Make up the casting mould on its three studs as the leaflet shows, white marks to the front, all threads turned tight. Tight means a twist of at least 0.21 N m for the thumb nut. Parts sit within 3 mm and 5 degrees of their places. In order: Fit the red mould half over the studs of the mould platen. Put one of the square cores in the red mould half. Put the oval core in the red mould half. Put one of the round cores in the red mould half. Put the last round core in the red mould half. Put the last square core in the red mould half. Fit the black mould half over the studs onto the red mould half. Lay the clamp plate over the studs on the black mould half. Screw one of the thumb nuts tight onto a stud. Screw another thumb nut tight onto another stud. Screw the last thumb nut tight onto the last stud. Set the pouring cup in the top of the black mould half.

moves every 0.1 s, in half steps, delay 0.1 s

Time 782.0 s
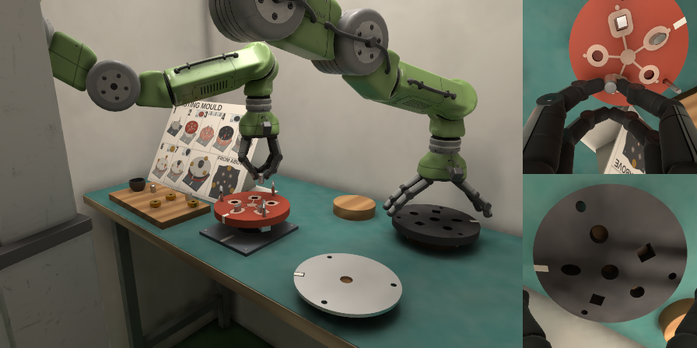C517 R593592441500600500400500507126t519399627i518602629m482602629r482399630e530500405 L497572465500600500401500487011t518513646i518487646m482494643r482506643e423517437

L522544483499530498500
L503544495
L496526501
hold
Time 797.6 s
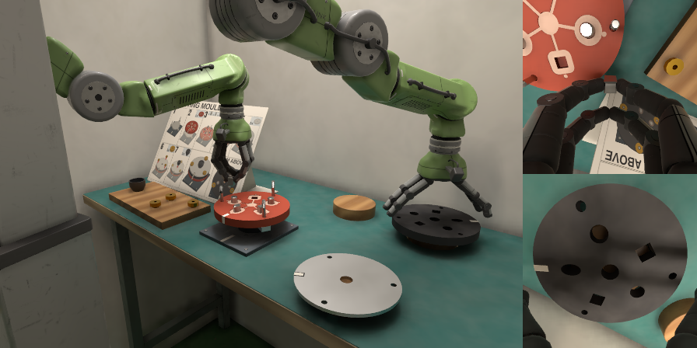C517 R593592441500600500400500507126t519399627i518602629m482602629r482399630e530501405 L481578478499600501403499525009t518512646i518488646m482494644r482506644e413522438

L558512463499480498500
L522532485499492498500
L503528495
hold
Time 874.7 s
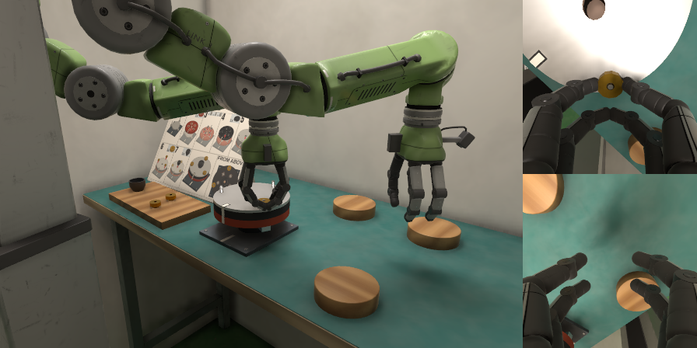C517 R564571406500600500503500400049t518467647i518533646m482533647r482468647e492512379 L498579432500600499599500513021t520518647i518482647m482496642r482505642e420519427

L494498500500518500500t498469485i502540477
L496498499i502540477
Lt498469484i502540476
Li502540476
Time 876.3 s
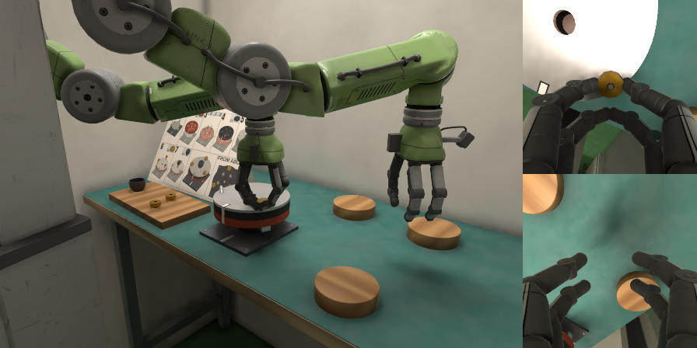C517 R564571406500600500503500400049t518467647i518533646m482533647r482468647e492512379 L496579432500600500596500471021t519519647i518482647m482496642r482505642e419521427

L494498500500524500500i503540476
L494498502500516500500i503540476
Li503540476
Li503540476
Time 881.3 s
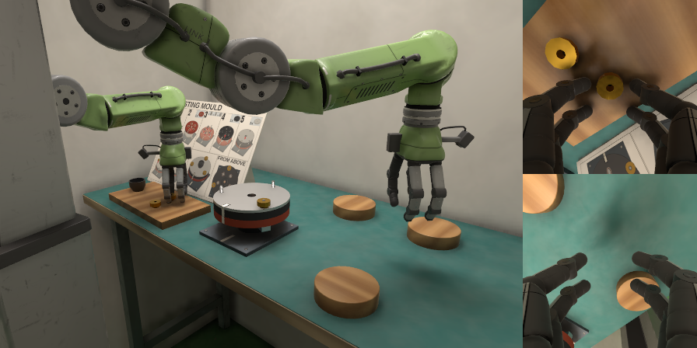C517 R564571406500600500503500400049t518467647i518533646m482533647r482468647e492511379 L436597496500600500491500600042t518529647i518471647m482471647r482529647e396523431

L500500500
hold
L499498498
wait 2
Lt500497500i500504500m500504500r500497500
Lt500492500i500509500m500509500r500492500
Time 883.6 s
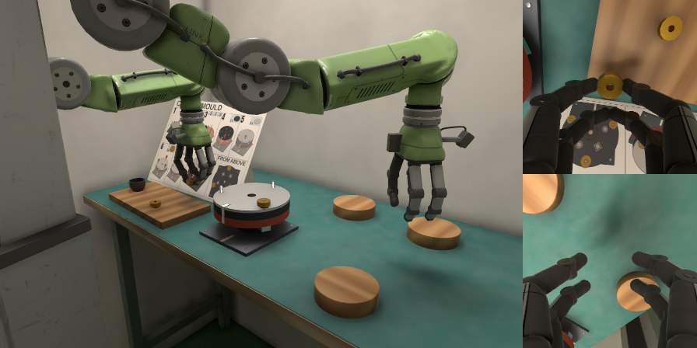C517 R564571406500600500503500400049t518467647i518533646m482533647r482468647e492511379 L453582488500600501411499545022t518519646i518481646m482494642r482506642e399515432

L561480468499392498500i500518493
L559480469497392499500t500488496i500518494
L560480471499392498500
L560482471500392500500
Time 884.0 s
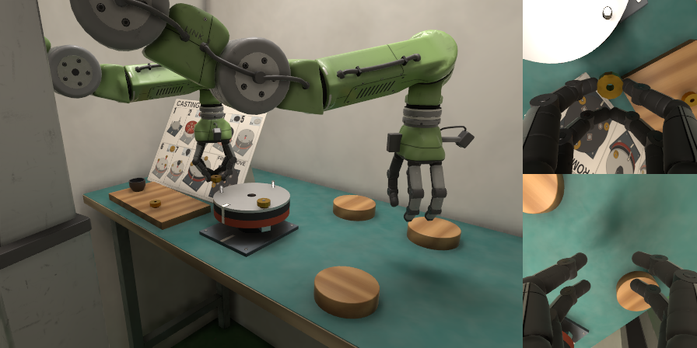C517 R564571406500600500503500400049t518467647i518533646m482533647r482468647e492511379 L467578481500600500406500467023t518519646i518481647m482494642r482507643e405510435

Re500498500 L562484470499392498500e537484511
L562488470499392498500
L560490471499392498500t500489496i500517494m500503499r500497499
L559490469499394498500i500516494m500502499r500498499
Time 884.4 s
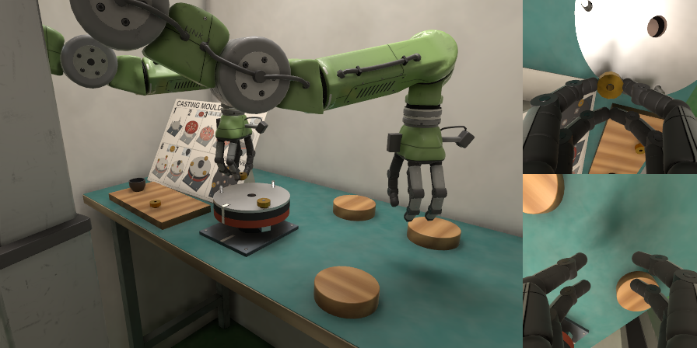C517 R564571406500600500503500400049t518467647i518533646m482533647r482468647e492511379 L479575475499600500450500414023t518519647i518481647m482494642r482507643e413506437

L561488468499394498500
L560488471500394500500t500490496i500515495m500502499r500498499
L554490473500400500500
L540500479501424497500t500489496
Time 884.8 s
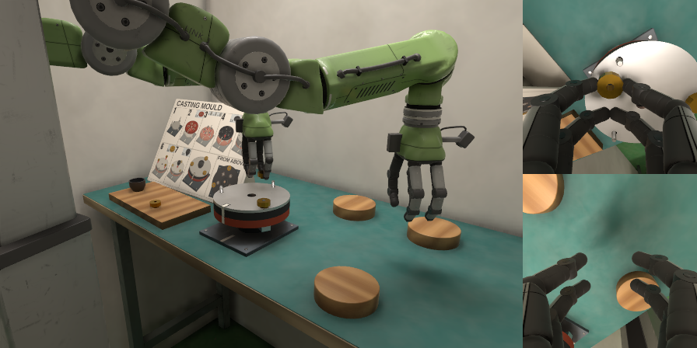C517 R564571406500600500503500400049t518467647i518533646m482533647r482468647e492511379 L495573468499600500535500406023t518519647i518481647m482494642r482507643e423500439

L523508487501452497500i500516494m500503499r500497499
L510506493499476498500t500488496i500517494
hold
Lr500496498
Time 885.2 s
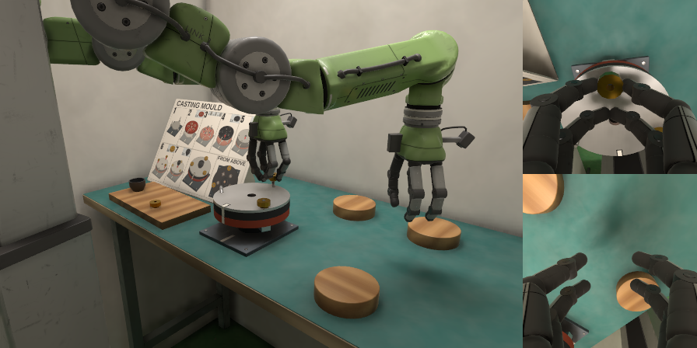C517 R564571406500600500503500400049t518467647i518533646m482533647r482468647e491511379 L500574466500600500562500422023t518519646i518481647m482494643r482507643e428498439

Lt500489496r500497499
hold
Li500515495m500502499r500498499
L500498500500490500500t500490496
L501500497500470500500r500499499
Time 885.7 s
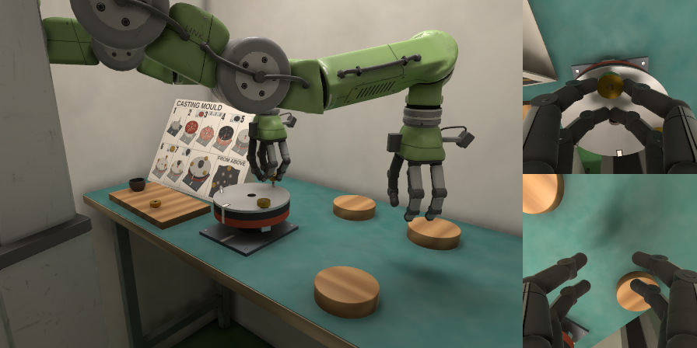C517 R564571406500600500503500400049t518467647i518533646m482533647r482468647e492511379 L500574466500600500562500422023t518519647i518481647m482494643r482507643e428498439

L503504497502460499500
L501508496502466499500t500489496r500498499
L501512497500478500500t500488495i500518493m500504498r500496498
L499518498i500519493m500505498r500494498
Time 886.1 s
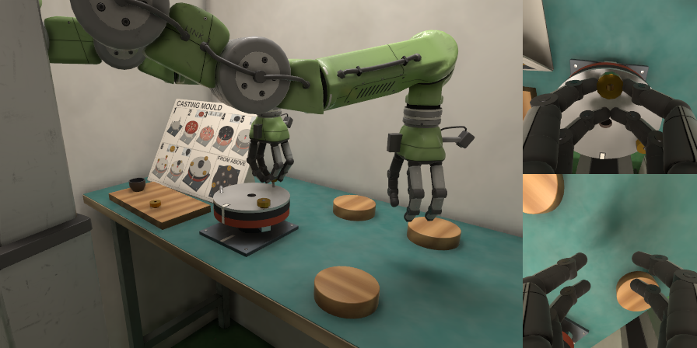C517 R564571406500600500503500400049t518467647i518533646m482533647r482468647e492511379 L501575465500600500579500439023t518519646i518480647m482494643r482508643e429498439

L497516499t500487496
Lt500487495i500521492m500506497r500494497
Li500520492
Lt500488496i500519493m500505498r500495498
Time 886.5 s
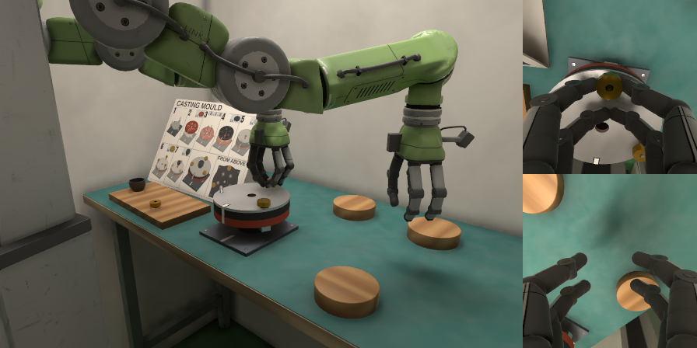C517 R564571406500600500503500400049t518467647i518533646m482533647r482468647e492511379 L501578465500600500581500442022t518518646i518480647m482494642r482507643e430499439

Lt500489496m500504498r500496498
L498502501500502500500t500483493i500528488m500512494r500488494
L498502501500506500500t500478490i500535483m500519489r500481489
L494504502500534500500t500477489i500535482r500481489
L490502507498580501500t500477489i500536482m500519489r500480489
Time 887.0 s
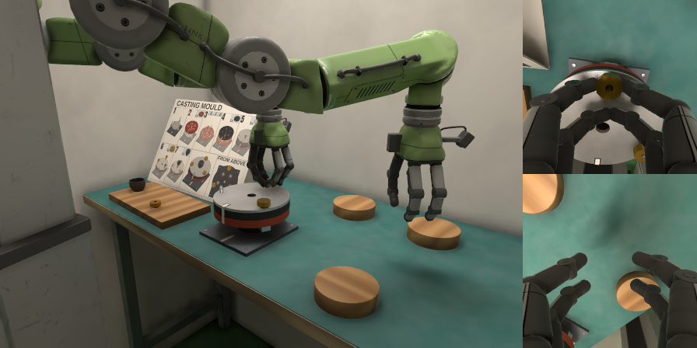C517 R564571406500600500503500400049t518467647i518533646m482533647r482468647e492511379 L501578465500600501579501438022t518518646i518480647m482495642r482506642e430499439

L489502512498610501500r500481489
L490502516500620500500
L492502515500622500500
L497502516500622500500
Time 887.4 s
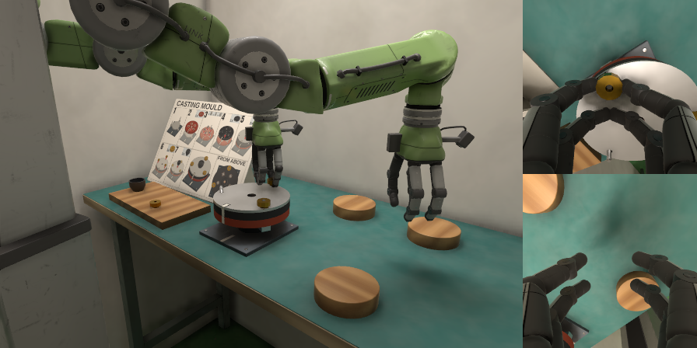C517 R564571406500600500503500400049t518467647i518533646m482533647r482468647e492511379 L499578468500600501512501401021t518518646i518480647m482495642r482506642e428501439

L501502516498622501500
L505502515498622501500
L508502512500622500500
L511502509500622500500
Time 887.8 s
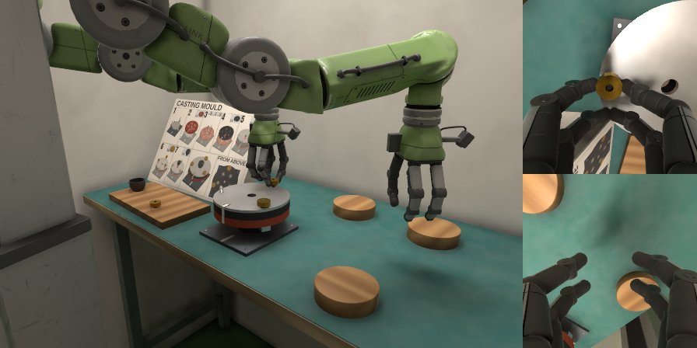C517 R564571406500600500503500400049t518467647i518533646m482533647r482468647e492511379 L500578472500600500430500429021t518518646i518481647m482495642r482506642e429504441

L513502507500622500500
L513502502500622500500
L514502498502622499500
L513502494502622499500
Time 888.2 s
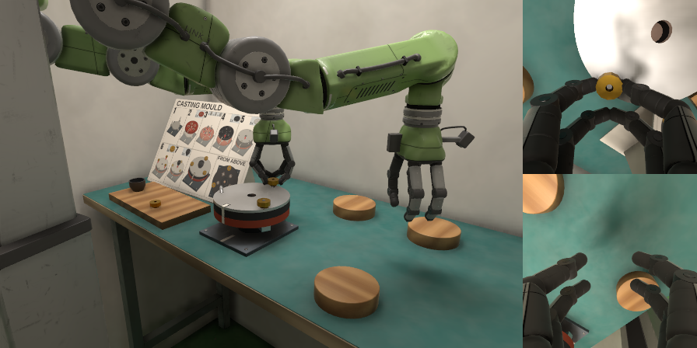C517 R564571406500600500503500400049t518467647i518533646m482533647r482468647e492511379 L503578473500600500401500510021t518518646i518480647m482495642r482506642e432506443

L512502492500622500500
L511504488501622502500
L508504485500622500500
L503502484500622500500
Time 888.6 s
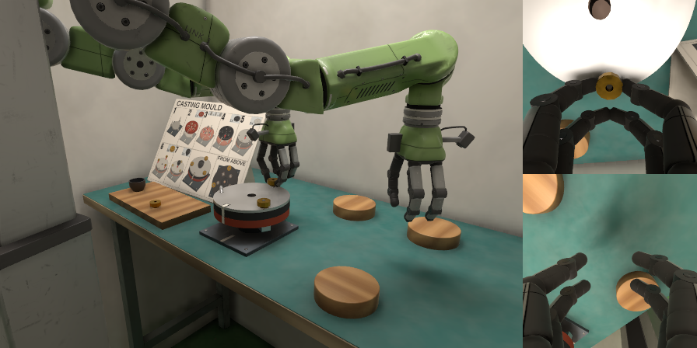C517 R564571406500600500503500400049t518467647i518533646m482533647r482468647e492511379 L507578471500600500446500584021t518518646i518480647m482495642r482506642e435507443

L501502483500622500500
L497502482502622499500
L493502483502620499500
L489502485500620500500
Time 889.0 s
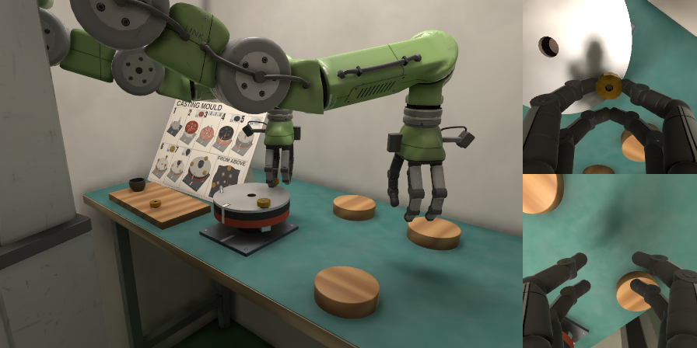C517 R564571406500600500503500400049t518467647i518533646m482533647r482468647e492511379 L507578468500600500533500594021t518517646i518480647m482495642r482506642e435510441

L485502486500622500500
L484504488500622500500
L481504493500622500500
L480502496500622500500
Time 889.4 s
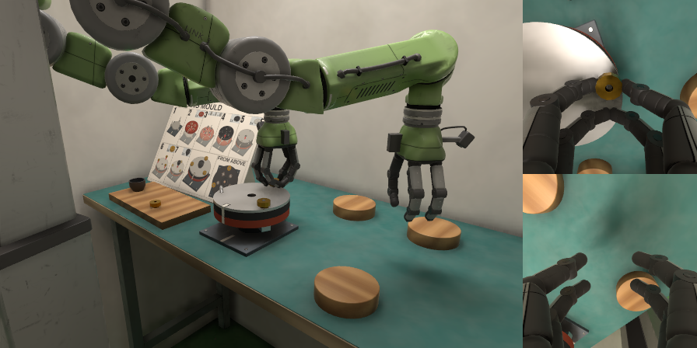C517 R564571406500600500503500400049t518467647i518533646m482533647r482468647e492511379 L505578465500600500594500533021t518517646i518480647m482495642r482506642e432514439

L485502498500594500500
L492502500498546501500
Le498524501
Re500498500 L498502501500502500500e500524500
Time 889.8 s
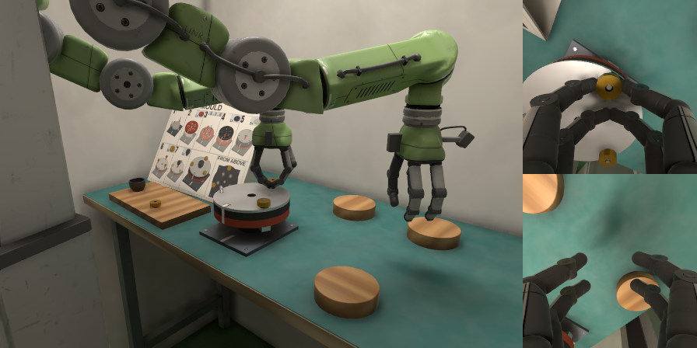C517 R564571406500600500503500400049t518467647i518533646m482533647r482468647e492511379 L502578465500600500598500480021t518517646i518480647m482495642r482506642e430516439

hold
hold
hold
L498498501
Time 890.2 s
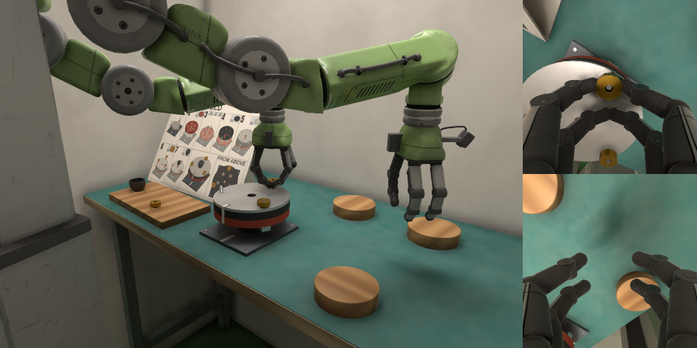C517 R564571406500600500503500400049t518467647i518533646m482533647r482468647e492510379 L502578465500600500598500480021t518517646i518480647m482495642r482506642e430519439

hold
Lt501477490i499536482
Li499536482
L498500501t500486495i499523491m500512494r500488494
L498502501499496498500t499497499i500504499m500502499r500498499
L500504500499484498500t499501500i500499500m500499500r500501500
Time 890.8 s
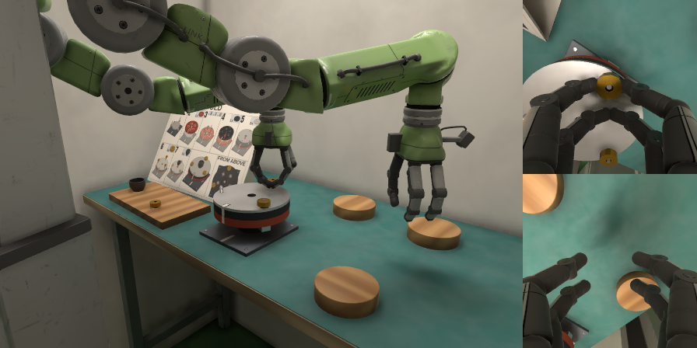C517 R564571406500600500503500400049t518467647i518533646m482533647r482468647e492510379 L502578465500600500598500480022t518518646i518480647m482495642r482506642e430519439

L504504499500464500500t500501500i500499500m500498500r500502500
L506502500500440500500t500502500i500499500m500498500r500502500
L511498503500410500500t500502500i500498500m500498500r500502500
L512498505500390500500t500507500i500495500m500489502r500511502
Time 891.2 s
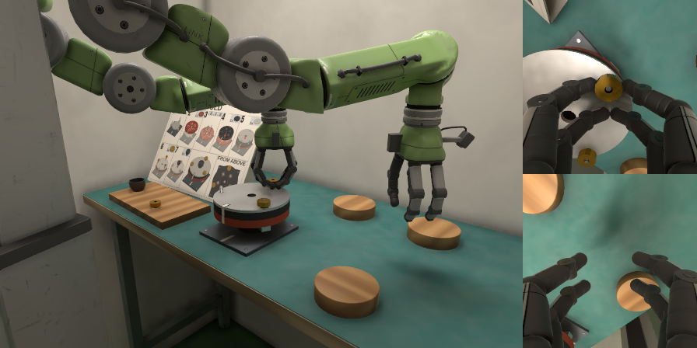C517 R564571406500600500503500400049t518467647i518533646m482533647r482468647e492510379 L504579465500600500599500515028t518521646i518477647m482493642r482509642e431518439

L511498507500382500500i500495499m500485503r500514503
L508498512499380498500t501503500i500497499m500486503r500513503
L505498515499380498500i500500499m500491502r500508502
L503498516500380500500i500501500m500495501r500505501
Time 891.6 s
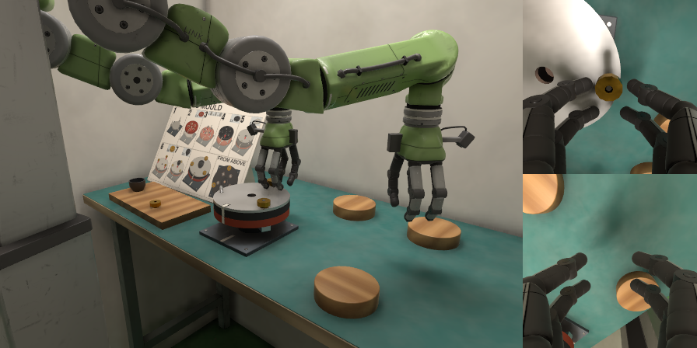C517 R564571406500600500503500400049t518467647i518533646m482533647r482468647e492510379 L507579467500600500551500586038t518526646i518473646m482478645r482522645e434515440

L499498517500382500500m500497501r500503501
L495498516500380500500
L490500514500380500500
L487500512500380500500m500499500
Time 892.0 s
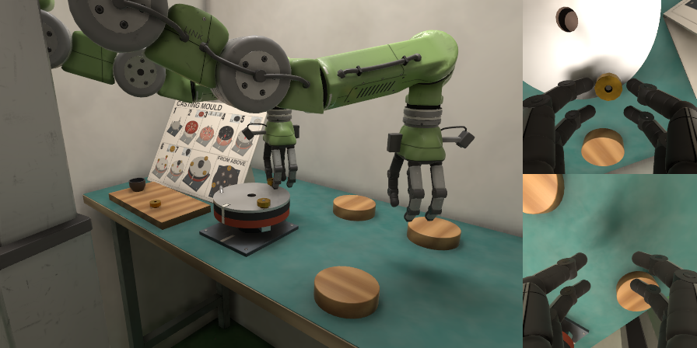C517 R564571406500600500503500400049t518467647i518533646m482533647r482468647e492510379 L507579471500600500465500594037t519526646i518473646m482475646r482526647e435511442

L485498511500380500500
L483498507500380500500e492496502
L482500503500382500500
L482498502500382500500
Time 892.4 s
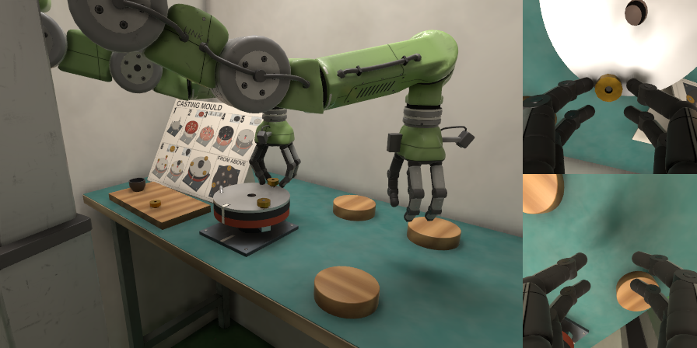C517 R564571406500600500503500400049t518467647i518533646m482533647r482468647e492510379 L504579473500600500405500531037t519526646i518473646m482474646r482526647e433509443

L480498498500380500500
L481498493500380500500
L482500489500380500500
L485500486500380500500
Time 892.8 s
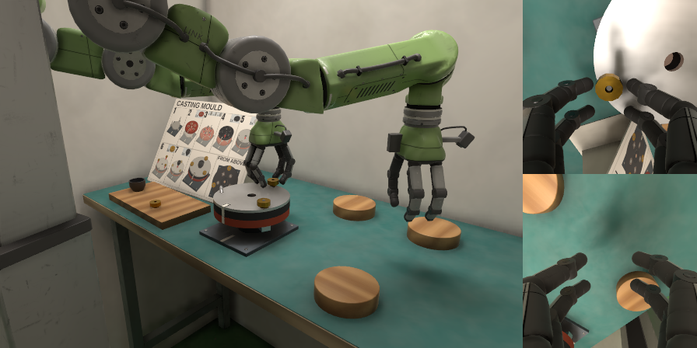C517 R564571406500600500503500400049t518467647i518533646m482533647r482468647e492510379 L500579472500600500417500445037t519526646i518473646m482474646r482526647e430507442

L489498485500382500500
L495498483500382500500
L497498482500380500500
L499498484500380500500e503490495
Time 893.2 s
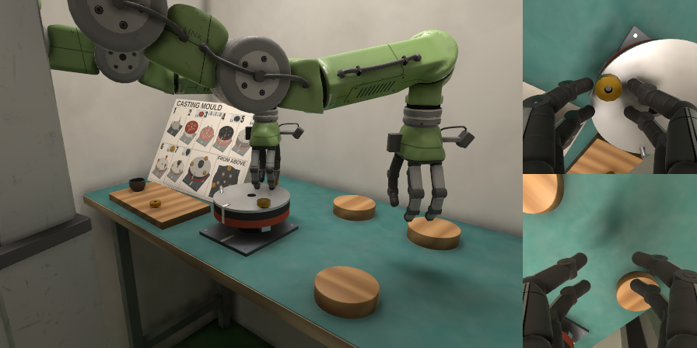C517 R564571406500600500503500400049t518467647i518533646m482533647r482468647e492510379 L499579469500600500491500400037t519526646i518473646m482474646r482526647e428504440

L503500484500380500500e505496496
L508500485500380500500e508500498
L508498487500382500500e510498499
L510498491500398500500
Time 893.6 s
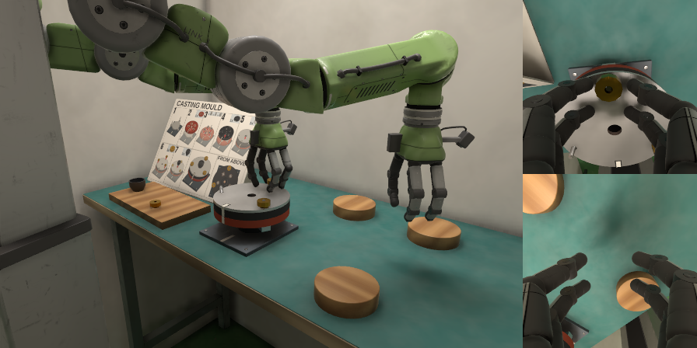C517 R564571406500600500503500400049t518467647i518533646m482533647r482468647e492510379 L500579465500600500572500430037t519526646i518473646m482474646r482526647e429503439

L505498496500444500500
hold
L498498501499498498500
hold
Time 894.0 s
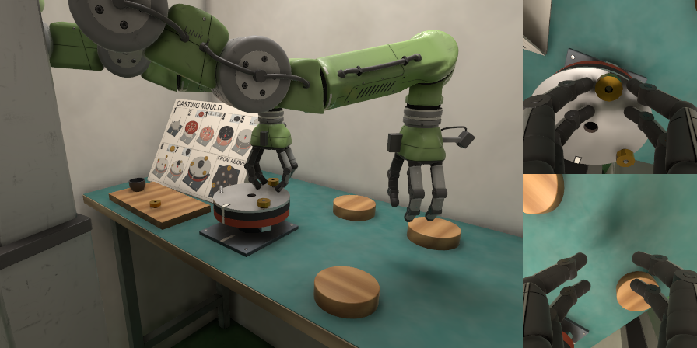C517 R564571406500600500503500400049t518467647i518533646m482533647r482468647e492510379 L502579465499600500592500460037t519526646i518473646m482474646r482526647e430501439

hold
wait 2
L496498499
hold
hold
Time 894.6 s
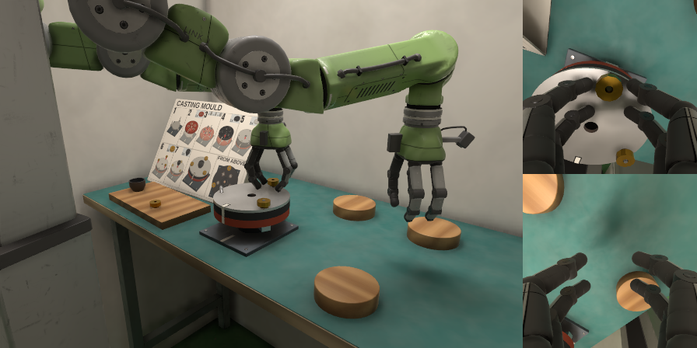C517 R564571406500600500503500400049t518467647i518533646m482533647r482468647e492510379 L502579465500600500592500460037t519526646i518473646m482474646r482526647e430502439

L496498499500504500500t500499500i500501500m500501500r500498500
L496500499500512500500t500493500i500507500m500507500r500493500
L494500502500532500500t500492500i500509500m500508500r500492500
L491498505500554500500t500493498i500511497m500511497r500489497
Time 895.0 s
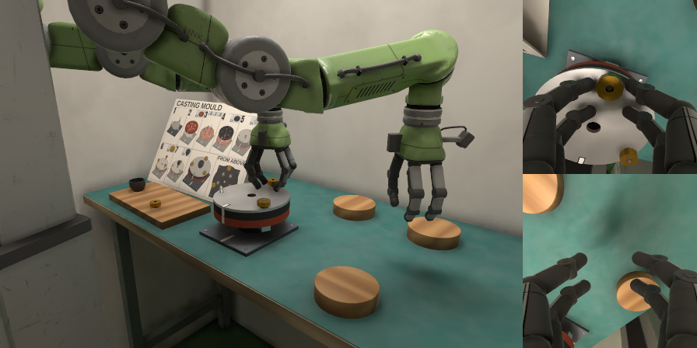C517 R564571406500600500503500400049t518467647i518533646m482533647r482468647e492510379 L501579465500600500589500454029t519522646i518477647m482477647r482522647e430502439

L488498508500584500500t500485494i500524490m500523491r500477490
L486498509500606500500t500475488i500536481m500532482r500467482
L487498512500618500500t499474487i500536481m500528484r500472484
L490498514499620498500t499472486i500538480m500523487r500477487
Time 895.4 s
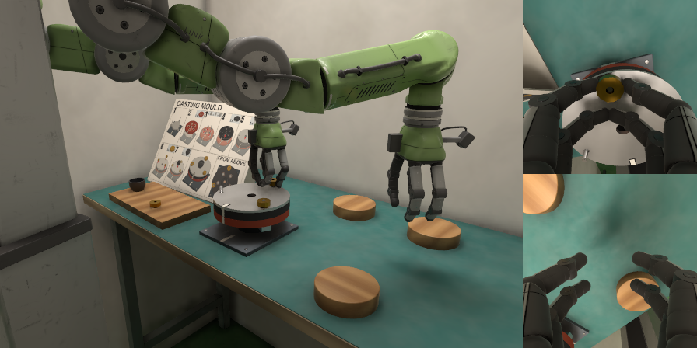C517 R564571406500600500503500400049t518467647i518533646m482533647r482468647e492510379 L500579467500600500541500409022t519519646i518481646m482494640r482505640e429504439

L492496515499620498500
L494496514502620499500t500473487
L498496515502620499500i500538479
Re503498501 L503496516500620500500e511518509
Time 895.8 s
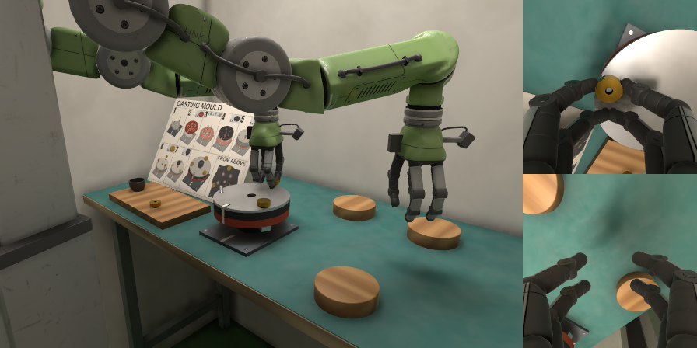C517 R564571406500600500503500400049t518467647i518533646m482533647r482468647e491510379 L499579470500600500455500411021t519517645i518480646m482494641r482504641e428507440

L506498513500622500500
L510496512500622500500
L511496509500620500500
L512496505500620500500
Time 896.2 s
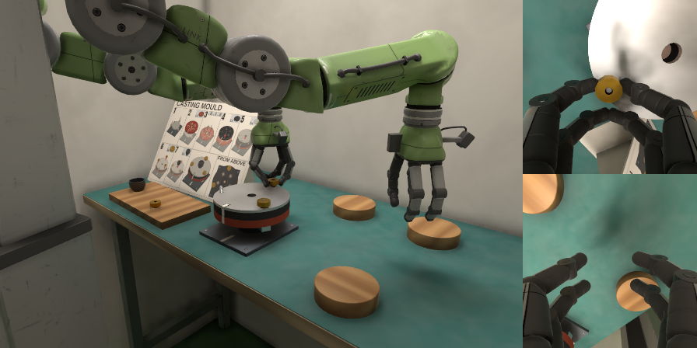C517 R564571406500600500503500400049t518467647i518533646m482533647r482468647e491510379 L502579472500600500402500480021t519517645i518480646m482494641r482504641e431510442

L513496500502620499500
L514496498502620499500
L513496494500620500500
L510496491500620500500
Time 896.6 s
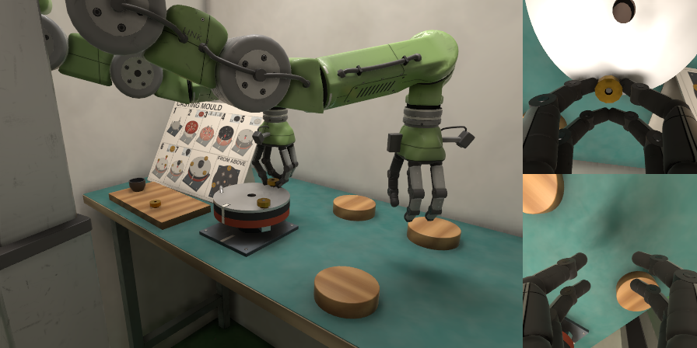C517 R564571406500600500503500400049t518467647i518533646m482533647r482468647e491510379 L505579472500600500423500564021t519517645i518480646m482494641r482504641e433512442

L509496489500620500500
L506496486500620500500
L503496484499620498500t499476488
L501496483499620498500
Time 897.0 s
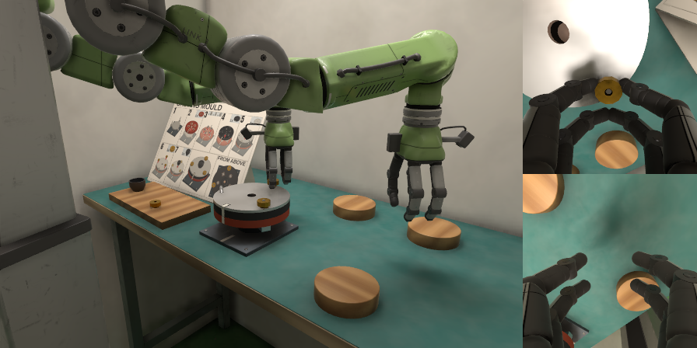C517 R564571406500600500503500400049t518467647i518533646m482533647r482468647e492510379 L506579469499600500502500600020t519516645i518481646m482494641r482504641e435513442

L497496482500620500500
L493496483500620500500i501538479m500522487r500479487
L489496485499620498500
L485496486499620498500
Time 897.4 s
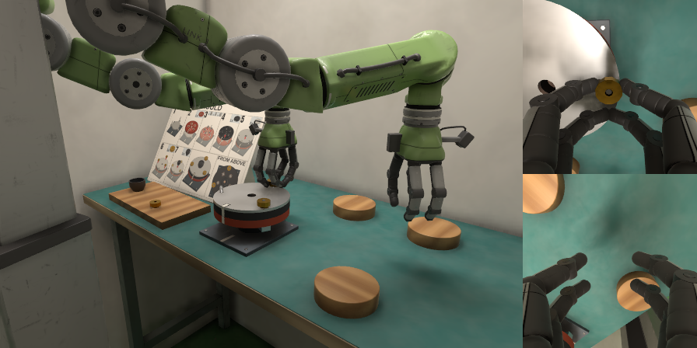C517 R564571406500600500503500400049t518467647i518533646m482533647r482468647e492510379 L506579467499600500572501569020t519516645i518481646m482494641r482504641e433516440

L484496488499620498500t499476489i501537480
L482496491500612500500
L487496493500570500500
L494496494500526500500t500476488i501535481m500521488r500480488
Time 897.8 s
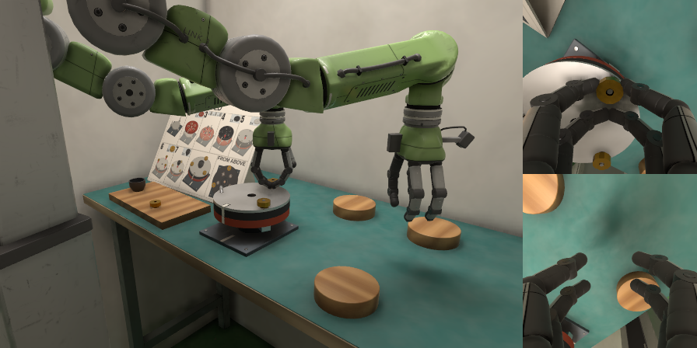C517 R564571406500600500503500400049t518467647i518533646m482533647r482468647e491510379 L503579466500600500598500482020t519518646i518482646m482494641r482504641e430520439

Li501534482m500520489r500481489
Lt500477489i501533483m500519490r500482490
L497498499500500500500i501533483
Li501533483
hold
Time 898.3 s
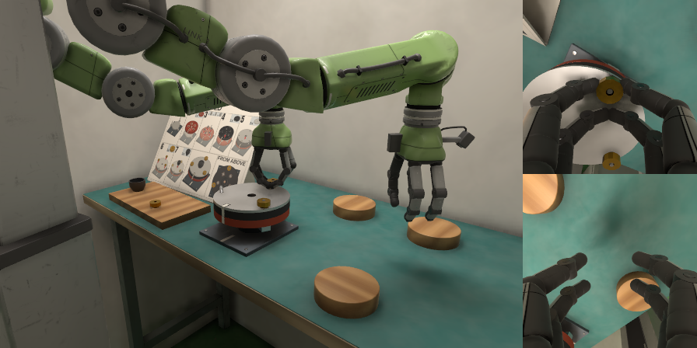C517 R564571406500600500503500400049t518467647i518533646m482533647r482468647e491510379 L502579466500600500597500477020t519517646i518482646m482494642r482505641e430520439

hold
L497498499500500500500
hold
Lr500482490
Lm500518489r500483489
L497498499t499478489m500517489
Lr500484489
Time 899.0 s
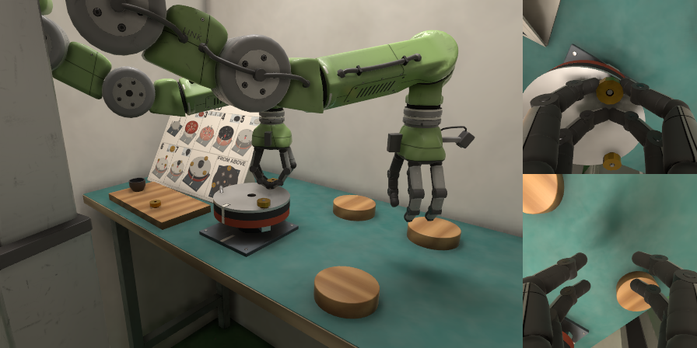C517 R564571406500600500503500400049t518467647i518533646m482533647r482468647e491510379 L502579466500600500597500476020t519517646i518482646m482494642r482505641e430520439

Lm500516490r500485490
Lm500515490
Lm500514490r500486490
L497498497500498500500t500487495i500519492m500506495r500494495
L496496493500492500500t500499499i500502499m500497500r500504500
L500496492500478500500t500501500i500499500m500494501r500506501
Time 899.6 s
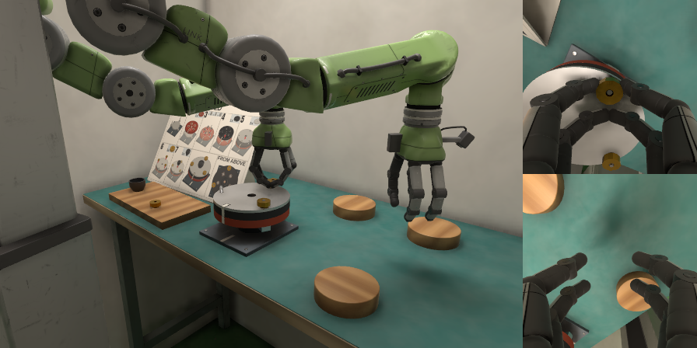C517 R564571406500600500503500400049t518467647i518533646m482533647r482468647e491510379 L502579466500600500597500478020t519518646i518481646m482494640r482506639e430520439

L502496493500458500500t500501500i500499500r500506502
L507496496499432498500t500501500i500499500m500496501r500504501
L511498501499404498500t500501500i500499500
L513498507500386500500t500506500i500495500m500490503r500510503
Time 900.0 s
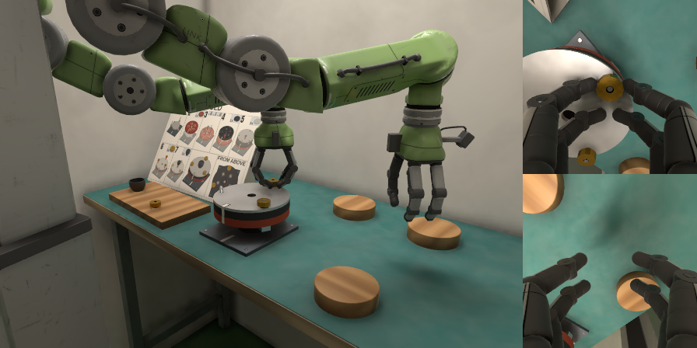C517 R564571406500600500503500400049t518467647i518533646m482533647r482468647e491510379 L504579465500600500598500517027t519521646i518478647m482488641r482511641e431519439

L512498511500380500500t500507500m500488504r500512504
L510500512500380500500t500505500m500488504r500512504
L505498515500380500500t500501500i500499500r500508503
L501498516500380500500t500499500m500496502
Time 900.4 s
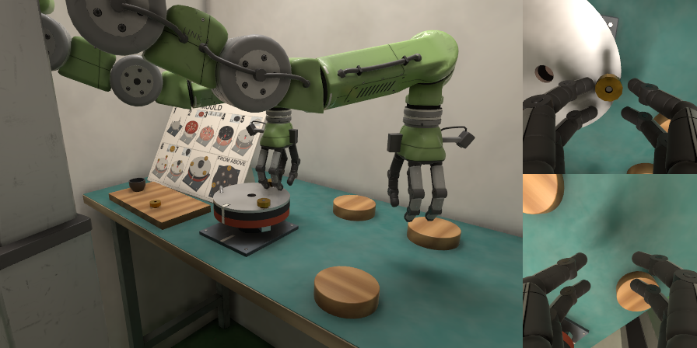C517 R564571406500600500503500400049t518467647i518533646m482533647r482468647e492510379 L507579467500600500549500587038t519527646i518474647m482476645r482523645e434515440

L498498515500380500500
L494498514502380499500
L490498514502380499500
L487498512500380500500
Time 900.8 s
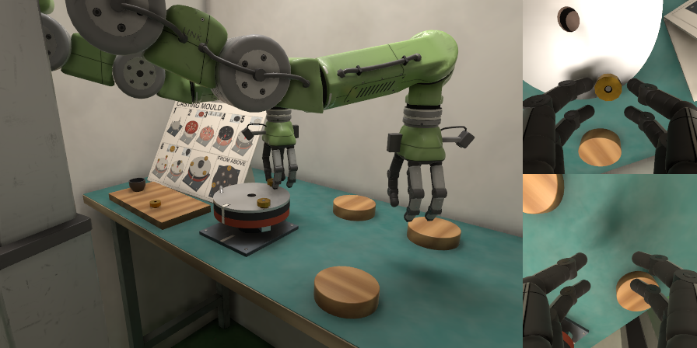C517 R564571406500600500503500400049t518467647i518533646m482533647r482468647e491510379 L506579471500600500462500592037t519526646i518474647m482474647r482526646e435512442

L485498511500382500500
L482500508500382500500
L480500504500380500500e489498499
L481498500500380500500
